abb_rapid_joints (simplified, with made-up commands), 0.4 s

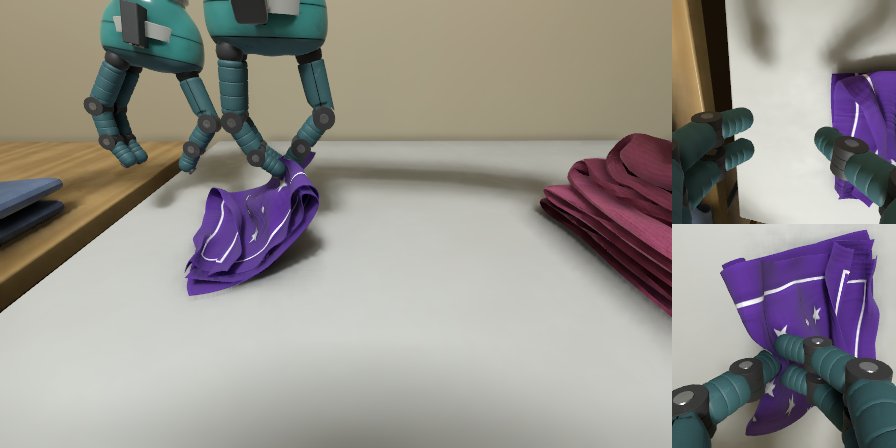R joints 108 30 -74 91 89 -89 -12, 456 54 89, 0 2 -100, -11 99 2, 0, tips 0 -10 145, 12 2 146, -12 4 146. L joints 98 55 -71 90 -88 102 -30, 503 199 78, -19 17 -97, 5 -98 -18, 40, tips 0 29 146, 12 -28 147, -12 -28 147. Torso joints 422. Base. Head 0 31. Camera 191 0 177, 85 0 -52, 0 -100 0
T_ROB_R: MoveAbsJ [107.8,29.6,-73.7,90.8,89.5,-88.7,-12.3], v10, fine, tool0;
T_ROB_R: g_MoveTo 0.0;
T_ROB_R: Set_thumb [0.0,-10.0,145.0];
T_ROB_R: Set_index [11.5,2.1,145.5];
T_ROB_R: Set_middle [-11.5,3.7,146.1];
T_ROB_L: MoveAbsJ [97.6,54.9,-70.8,90.0,-87.8,101.9,-29.6], v10, fine, tool0;
T_ROB_L: g_MoveTo 39.9;
T_ROB_L: Set_thumb [0.0,29.1,145.5];
T_ROB_L: Set_index [11.5,-28.1,146.7];
T_ROB_L: Set_middle [-11.5,-27.6,146.6];
Set_torso [422.5];
Set_base [0.0,0.0,0.0];
Set_head [0.1,31.4];

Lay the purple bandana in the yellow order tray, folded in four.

T_ROB_R: MoveAbsJ [111.6,32.1,-71.5,90.1,94.6,-93.1,-11.1], v150, fine, tool0;
T_ROB_R: Set_thumb [0.0,19.1,127.0];
T_ROB_R: Set_index [11.5,-18.5,133.3];
T_ROB_R: Set_middle [-11.5,-19.7,132.8];
T_ROB_L: MoveAbsJ [97.3,54.7,-70.9,89.8,-87.9,101.8,-29.8], v10, fine, tool0;
T_ROB_L: g_MoveTo 40.0;
T_ROB_L: Set_thumb [0.0,29.3,145.2];
T_ROB_L: Set_index [11.5,-28.4,146.8];
T_ROB_L: Set_middle [-11.5,-27.8,146.6];
Set_torso [423.7];
Set_base [0.1,-0.2,0.0];
